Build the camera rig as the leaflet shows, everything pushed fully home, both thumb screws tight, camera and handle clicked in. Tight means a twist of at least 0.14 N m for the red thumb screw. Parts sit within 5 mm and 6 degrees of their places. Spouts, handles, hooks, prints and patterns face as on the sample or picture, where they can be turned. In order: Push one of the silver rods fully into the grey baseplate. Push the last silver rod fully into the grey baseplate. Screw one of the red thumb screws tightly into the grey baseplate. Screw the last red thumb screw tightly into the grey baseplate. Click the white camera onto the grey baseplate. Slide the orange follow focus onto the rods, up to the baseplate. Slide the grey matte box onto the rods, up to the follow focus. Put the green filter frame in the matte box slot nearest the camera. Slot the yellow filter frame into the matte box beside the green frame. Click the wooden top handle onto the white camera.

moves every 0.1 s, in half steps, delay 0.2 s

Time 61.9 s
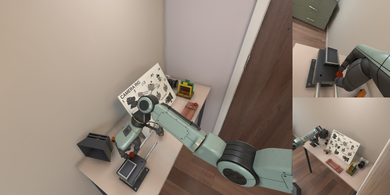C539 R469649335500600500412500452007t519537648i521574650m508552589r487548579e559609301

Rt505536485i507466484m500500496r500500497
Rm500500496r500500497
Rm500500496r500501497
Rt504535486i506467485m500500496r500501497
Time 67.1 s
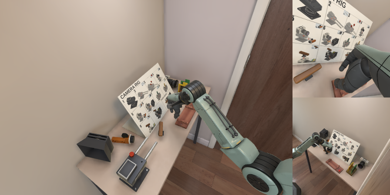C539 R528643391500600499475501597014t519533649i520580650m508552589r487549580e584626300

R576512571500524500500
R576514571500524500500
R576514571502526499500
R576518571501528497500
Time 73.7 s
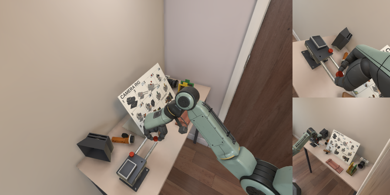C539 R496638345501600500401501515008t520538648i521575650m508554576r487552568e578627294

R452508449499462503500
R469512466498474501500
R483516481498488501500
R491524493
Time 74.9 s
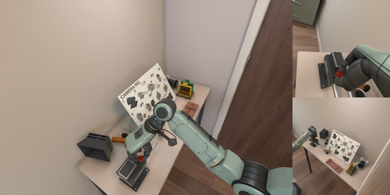C539 R480644327500600499403500475008t520538648i521575650m508554576r487552568e569623292

R501512502
R498512501
R500512500
R502512499500502500500
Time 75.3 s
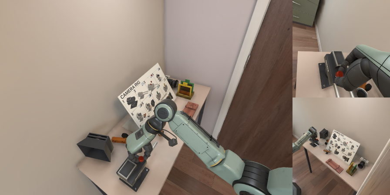C539 R480646328500600497403499476008t520538648i521575650m508554576r487552568e570623292

R500514500500518500500
R500504500500538500500
R502500499500558500500
R500502500500570500500
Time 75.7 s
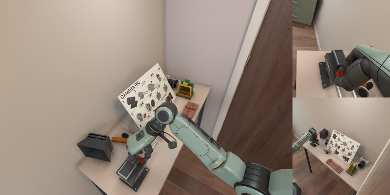C539 R480649328499600497402499481008t520537648i521574650m508554576r487552568e571625290

R502500499502576499500
R502500499502576499500
R501502497502576499500
R501502497502576499500
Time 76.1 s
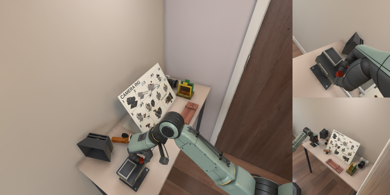C539 R481649327498600498405499531008t520538648i521575650m508554576r487552568e575631281

R501500497500566500500
R499500498500552500500
R500500500502532499500
hold
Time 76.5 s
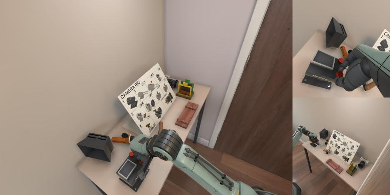C539 R481649327497600499436499577008t520538648i521575650m508554576r487552568e573632274

hold
R501500497501500496500t501509497i501490497
R502500495500500494500t500504499i500496499
R504500492t500499500i500499500
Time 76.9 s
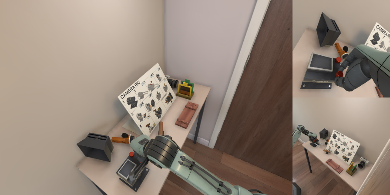C539 R481649327497600500448498585008t520538648i521575650m508554576r487552568e572631273

R507500491i501499500
R515500495t500498500i501499499
R523502498t500498500
R528502494t500497500i500497499
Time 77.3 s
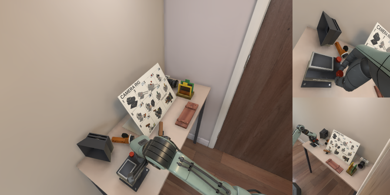C539 R481648326499600500448499585010t520538648i521580651m508554576r487552568e571631272

R525502487i500495499
R518500479i500494499
R510500473i501492498
R500500470
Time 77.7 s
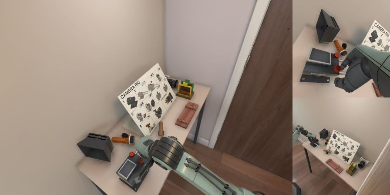C539 R486649326499600500448499586014t520535648i520583651m508554576r487552568e575633271

R490502472
R479500476i501497500
R473502484i500501501
R473502497i500503501
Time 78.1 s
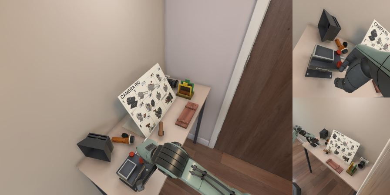C539 R488649320500600500449499586010t520535648i521574648m508554576r487552568e576635269

R476502504i500504501
R479500514i500505501
R484500521i499506501
R492500524i499507501
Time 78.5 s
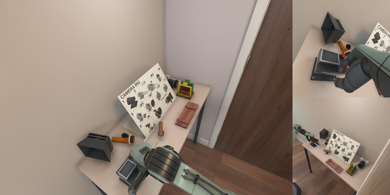C539 R482649318500600500448500585010t520535648i522573649m508554576r487552568e572633269

R501500527i499506501
R513498525i499505501
R520498521
R525500512
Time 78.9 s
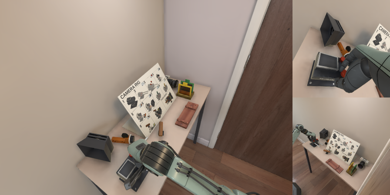C539 R479649323500600500448500585013t520535648i522579650m508554576r487552568e570631271

R527500503i500497500
R525500493i500496500
R523500486i500494499
R515500478i501493499
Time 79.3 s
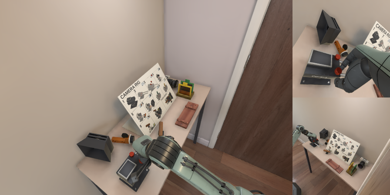C539 R484649326500600500448500585015t520535648i521584651m508554576r487552568e573632272

R505500473i501492498
R494500472
R484500474i502494499
R476500479i501498500
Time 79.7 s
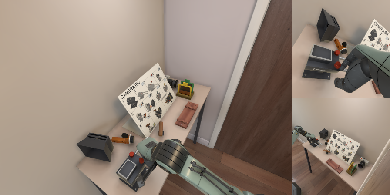C539 R488649323500600500449500586014t520534648i520581650m508554576r487552568e576634270

R473502488i501501501
R472502499i500503501
R475500509i500504501
R482498515i499505501
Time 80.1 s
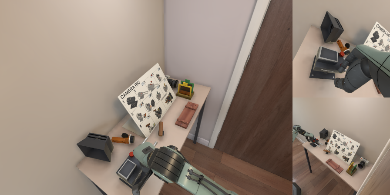C539 R484649318500600500448500585010t520534648i522573649m508554576r487552568e574634268

R486498522i499505501
R497500527i499505501
R506500528i499505500
R515500524
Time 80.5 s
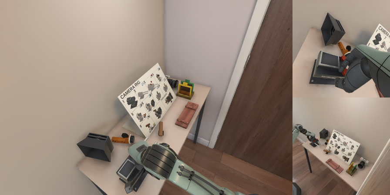C539 R480649321500600500448500585011t520535648i522576650m508554576r487552568e570631270

R524500519
R529500509i499499500
R527500499i499497500
R524500489i500496500
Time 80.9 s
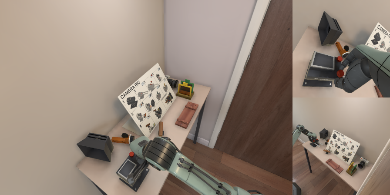C539 R482649326500600500448500585015t520535648i521583650m508554576r487552568e571631272

R519500483i500495499
R511500477i501494499
R503500471i501493499
R490500472i501493499
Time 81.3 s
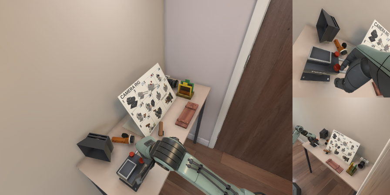C539 R487649325500600500448500586015t520534648i520583651m508554576r487552568e576634271

R481500475i501495499
R473500482i501499500
R472502493i500501500
R474500505i500503501
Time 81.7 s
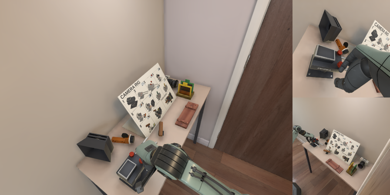C539 R487648319500600500448500586011t520534648i521574649m508554576r487552568e576634268

R480500509i500504501
R487500507i500505501
Ri499505501
Ri499505501
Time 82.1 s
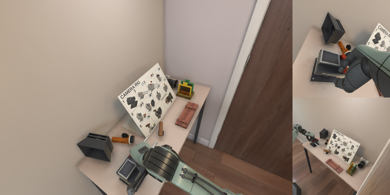C539 R481649319500600500448500585011t520535648i522574649m508554576r487552568e572632269

hold
R501500502t500499500i500501500m500499503r500499502
R498500505
R497500510
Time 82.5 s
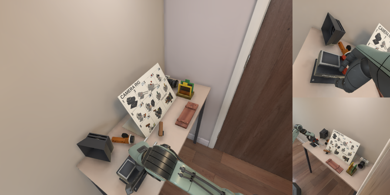C539 R481649319500600500448500585013t520535648i521579650m508554576r487552568e571632269

R498500511r500500501
R498502511i499501500
R500502513
R503500514
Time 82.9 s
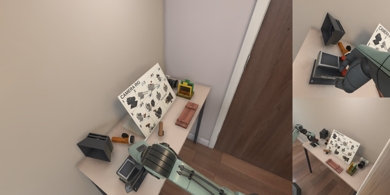C539 R480649321500600500448500585012t520534648i522578650m508553578r487551570e571631270

R505500515
R507500514
R509500514i499501500
R510500511
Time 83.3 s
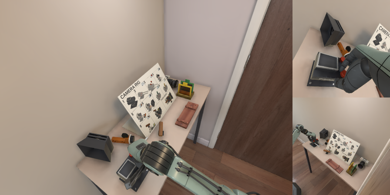C539 R479649323500600500447500585013t520534648i521578650m508553579r487551570e570631271

R512500509i499499500
R513500506i499498500
R512500504i500496500
R513500502i500495499
